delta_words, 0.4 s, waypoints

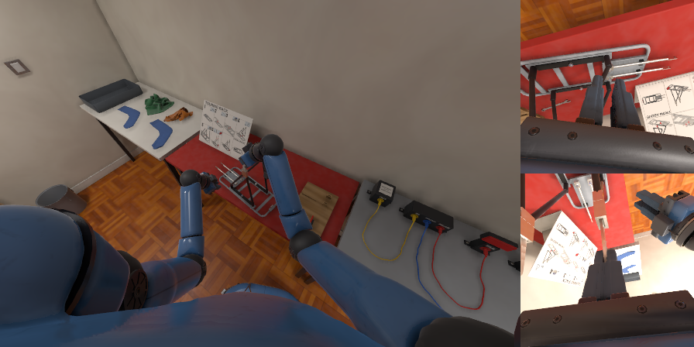R -71 543 500, -47 77 43, -67 0 -74, 3. L -223 739 505, 22 86 45, -57 -26 78, 15. Base. Camera 901, 0 78 62, 100 0 0

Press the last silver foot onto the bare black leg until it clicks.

R down 22 close 3 L right 0 B500500500
